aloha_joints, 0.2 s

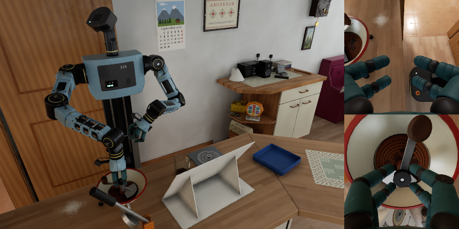R joints 78 21 -99 65 85 -74 -122, 556 -123 1055, 0 0 -100, -98 21 0, 23, tips 19 -19 131, 19 20 131, -19 22 131, -19 -18 131. L joints 7 27 -34 123 -120 75 -133, 338 -19 1111, -1 -74 -67, -100 1 0, 32, tips 19 24 109, 19 -24 109, -19 -24 109, -19 24 109. Torso joints 934. Base. Camera 1368 -198 1765, -83 34 -45, 40 92 -4
[0.114, 0.468, -0.600, 2.155, -2.087, 1.311, -2.327, 0.29, 0.019, 0.024, 0.109, 0.019, -0.024, 0.109, -0.019, -0.024, 0.109, -0.019, 0.024, 0.109, 1.366, 0.373, -1.723, 1.137, 1.487, -1.285, -2.135, 0.21, 0.019, -0.019, 0.131, 0.019, 0.020, 0.131, -0.019, 0.022, 0.131, -0.019, -0.018, 0.131, 0.934, 0.000, 0.000, 0.000]

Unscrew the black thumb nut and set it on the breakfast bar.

[0.113, 0.468, -0.600, 2.157, -2.089, 1.310, -2.326, 0.29, 0.019, 0.025, 0.109, 0.019, -0.024, 0.109, -0.019, -0.024, 0.109, -0.019, 0.024, 0.109, 1.349, 0.377, -1.694, 1.142, 1.464, -1.300, -1.480, 0.19, 0.019, -0.019, 0.131, 0.019, 0.019, 0.131, -0.019, 0.020, 0.131, -0.019, -0.018, 0.131, 0.934, 0.000, 0.000, 0.000]
